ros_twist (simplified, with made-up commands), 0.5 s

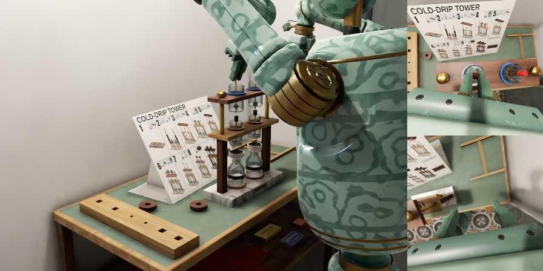R 443 -423 379, 18 0 -98, -1 -100 0, 71. L 455 -69 388, 47 -14 -87, -27 -96 1, 11. Base. Camera -297 960 564, 63 -73 -27, -76 -65 -2

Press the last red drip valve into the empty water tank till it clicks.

right_twist: {linear: {x: 0.000, y: 0.000, z: 0.000}, angular: {x: 0.00, y: 0.00, z: 0.00}}
right_gripper: {position: 0.071}
left_twist: {linear: {x: -0.001, y: -0.002, z: -0.024}, angular: {x: 0.00, y: 0.00, z: 0.00}}
left_gripper: {position: 0.000}
cmd_vel: {linear: {x: 0.000, y: 0.000}, angular: {z: 0.000}}
